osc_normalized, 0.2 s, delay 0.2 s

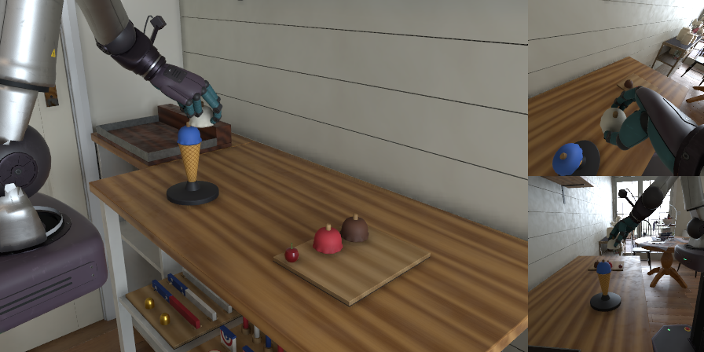R 511 137 235, 46 17 -87, 35 -94 0, 45, tips 16 17 124, 24 75 125, 5 78 125, -10 43 56, -22 42 51. Camera -143 -670 493, 68 64 -36, 69 -73 -1

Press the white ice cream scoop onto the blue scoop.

[-0.004, 0.107, -0.007, -0.005, 0.000, 0.013, 0.38, 0.000, 0.000, 0.000, 0.000, 0.000, 0.000, 0.000, 0.000, 0.000, 0.000, 0.000, 0.000, 0.000, 0.000, 0.000]
